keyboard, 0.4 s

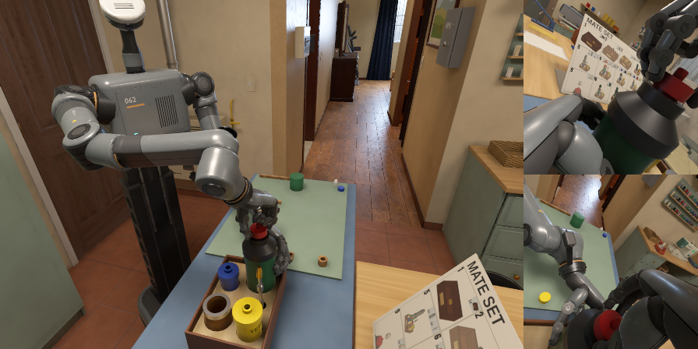R -29 429 550, -1 100 1, 72 0 70, 43, tips 17 20 124, 27 80 125, 6 80 125, -13 40 66. L -22 549 557, -43 34 -83, -89 -1 46, 72, tips 16 -4 124, 28 -93 125, 6 -93 125, -14 -43 56. Base. Camera 663, -2 46 89, 100 4 0

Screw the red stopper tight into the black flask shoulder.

R> a1 r1 w2 q12 x5 thumb 0 1 0 index 0 -1 1 middle 0 -2 0 L> x15 thumb 0 -1 -1 index 0 1 -1 middle 0 2 0
